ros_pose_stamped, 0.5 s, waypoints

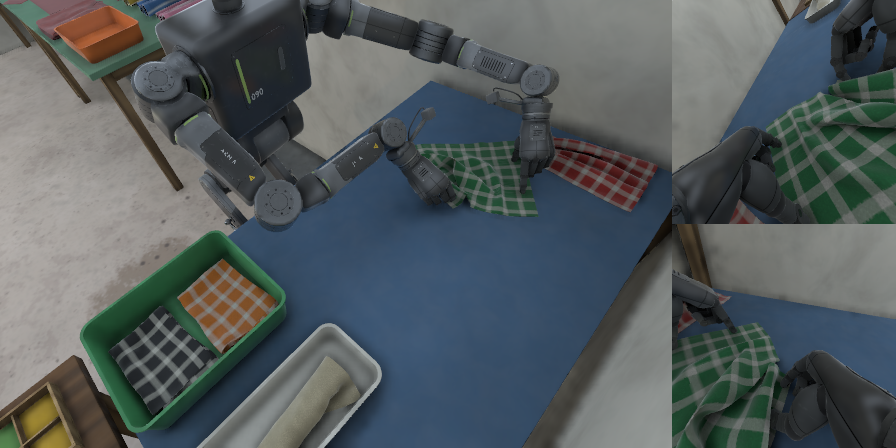R 494 151 15, 14 42 -90, 95 -31 0, 20, tips 15 22 124, 15 70 125, 6 44 73, -10 40 65, -21 39 59. L 611 317 15, 0 0 -100, -59 81 0, 69, tips 15 10 124, 15 -104 124, 6 -44 74, -10 -40 66, -22 -39 60. Base. Camera 778 -454 740, -48 39 -79, 74 66 -12
right_pose: {position: {x: 0.4943, y: 0.1514, z: 0.0149}, orientation: {x: -0.788, y: -0.572, z: -0.185, w: 0.134}}
right_gripper: {position: 0.0200}
right_thumb: {thumb_x: 0.0151, thumb_y: 0.0219, thumb_z: 0.1240}
right_index: {index_x: 0.0153, index_y: 0.0703, index_z: 0.1252}
right_middle: {middle_x: 0.0062, middle_y: 0.0436, middle_z: 0.0734}
right_ring: {ring_x: -0.0097, ring_y: 0.0400, ring_z: 0.0650}
right_little: {little_x: -0.0214, little_y: 0.0390, little_z: 0.0588}
left_pose: {position: {x: 0.6111, y: 0.3175, z: 0.0149}, orientation: {x: -0.309, y: 0.951, z: -0.001, w: 0.000}}
left_gripper: {position: 0.0689}
left_thumb: {thumb_x: 0.0151, thumb_y: 0.0102, thumb_z: 0.1237}
left_index: {index_x: 0.0153, index_y: -0.1039, index_z: 0.1243}
left_middle: {middle_x: 0.0063, middle_y: -0.0436, middle_z: 0.0741}
left_ring: {ring_x: -0.0099, ring_y: -0.0400, ring_z: 0.0656}
left_little: {little_x: -0.0216, little_y: -0.0390, little_z: 0.0598}
base: {forward: 0.0000, left: 0.0000, turn_left: 0.000}

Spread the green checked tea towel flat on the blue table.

right_pose: {position: {x: 0.4952, y: 0.1555, z: 0.0105}, orientation: {x: -0.787, y: -0.571, z: -0.189, w: 0.136}}
right_gripper: {position: 0.0246}
right_thumb: {thumb_x: 0.0146, thumb_y: 0.0190, thumb_z: 0.1248}
right_index: {index_x: 0.0144, index_y: 0.0742, index_z: 0.1256}
right_middle: {middle_x: 0.0062, middle_y: 0.0438, middle_z: 0.0746}
right_ring: {ring_x: -0.0098, ring_y: 0.0401, ring_z: 0.0660}
right_little: {little_x: -0.0214, little_y: 0.0390, little_z: 0.0598}
left_pose: {position: {x: 0.6105, y: 0.3172, z: 0.0109}, orientation: {x: -0.309, y: 0.951, z: -0.001, w: 0.001}}
left_gripper: {position: 0.0686}
left_thumb: {thumb_x: 0.0152, thumb_y: 0.0095, thumb_z: 0.1234}
left_index: {index_x: 0.0152, index_y: -0.1035, index_z: 0.1241}
left_middle: {middle_x: 0.0063, middle_y: -0.0440, middle_z: 0.0734}
left_ring: {ring_x: -0.0099, ring_y: -0.0399, ring_z: 0.0657}
left_little: {little_x: -0.0213, little_y: -0.0390, little_z: 0.0599}
base: {forward: 0.0000, left: -0.0001, turn_left: 0.000}
